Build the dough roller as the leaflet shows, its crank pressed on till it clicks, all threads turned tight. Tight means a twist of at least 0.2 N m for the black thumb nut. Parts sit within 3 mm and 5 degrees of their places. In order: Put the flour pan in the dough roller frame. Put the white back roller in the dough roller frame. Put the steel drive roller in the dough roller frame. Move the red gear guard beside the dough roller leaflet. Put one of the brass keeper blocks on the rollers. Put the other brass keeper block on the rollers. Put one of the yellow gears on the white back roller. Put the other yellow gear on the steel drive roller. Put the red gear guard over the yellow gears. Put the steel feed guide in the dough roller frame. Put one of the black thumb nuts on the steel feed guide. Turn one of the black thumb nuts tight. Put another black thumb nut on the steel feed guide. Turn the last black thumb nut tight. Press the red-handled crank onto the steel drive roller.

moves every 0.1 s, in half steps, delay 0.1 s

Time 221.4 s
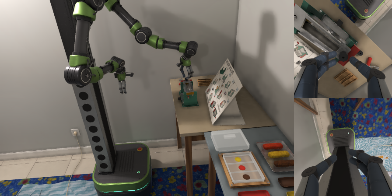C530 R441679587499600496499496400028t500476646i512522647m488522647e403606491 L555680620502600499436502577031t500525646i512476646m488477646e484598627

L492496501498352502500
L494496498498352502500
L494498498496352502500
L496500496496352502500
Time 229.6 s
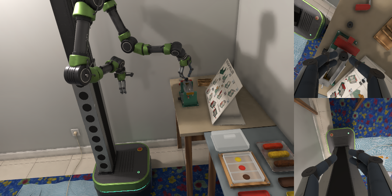C530 R441679587499600496499496400028t500476646i512522647m488522647e403606491 L554680620500600499586500551028t500524645i512478646m488478646e455615636

L500498498500352500500i500499501m500498501
L498498498500352500500
L498498498500352500500
L496500498500354502500
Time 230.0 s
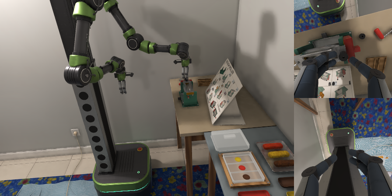C530 R441679587499600496499496400028t500476646i512522647m488522647e403606491 L555680620502600498522501598031t500525645i512476647m488476647e467609630

L496498498500352502500
L496498500500352502500
L496498500500352502500
L494496498498354502500
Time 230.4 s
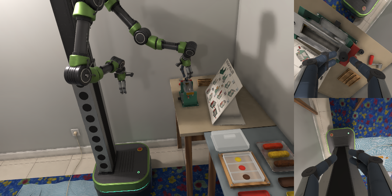C530 R441679587499600496499496400028t500476646i512522647m488522647e403606491 L555680619502600499445502583031t500525645i512476647m488476647e481600627

L492496499498354502500
L492496499498352502500
L494498498498352502500
L496498498496352502500
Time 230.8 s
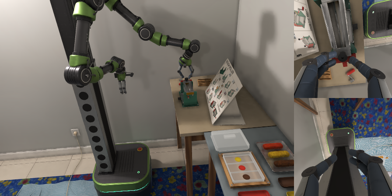C530 R441679587499600496499496400028t500476646i512522647m488522647e403606491 L554680619502600500402502518031t500525645i512476647m488476647e489594630

L496500498496352502500
L496498496496352500500
L496500496496352500500
L496498496496352500500
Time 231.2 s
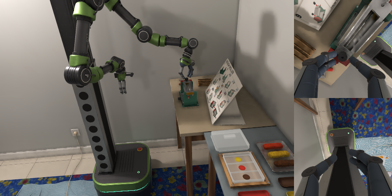C530 R441679587499600496499496400028t500476646i512522647m488522647e403606491 L555680619502600500420502441031t500525645i512476647m488476647e484599637

L496498496496352502500
L496498496496352502500
L496500496496354500500
L496500496496354500500
